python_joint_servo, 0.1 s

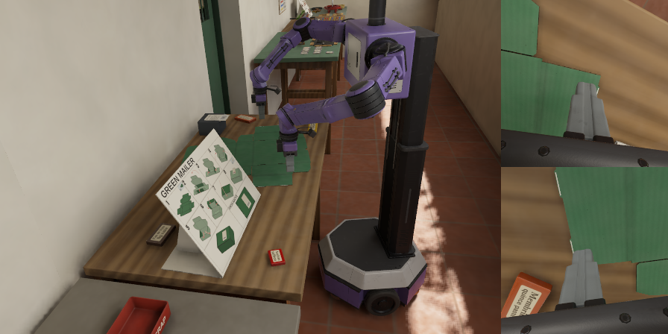R joints 96 53 56 96 -70 -71 62, 504 -293 64, 1 0 -100, 1 100 0, 0. L joints 80 64 73 116 -83 -82 79, 416 256 62, 0 0 -100, 1 100 0, 0. Torso joints 818. Base. Camera 516 1535 781, 3 -88 -48, -100 1 -8
right.servo_j([1.678, 0.927, 0.971, 1.674, -1.221, -1.234, 1.076])
right.gripper.move(0.000)
left.servo_j([1.390, 1.125, 1.281, 2.031, -1.450, -1.425, 1.371])
left.gripper.move(0.000)
torso.move(0.818)
base.move(0.000, 0.000, 0.000)

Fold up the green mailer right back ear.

right.servo_j([1.728, 1.136, 0.929, 1.863, -1.305, -1.265, 1.088])
left.servo_j([1.406, 1.127, 1.309, 1.883, -1.371, -1.423, 1.204])
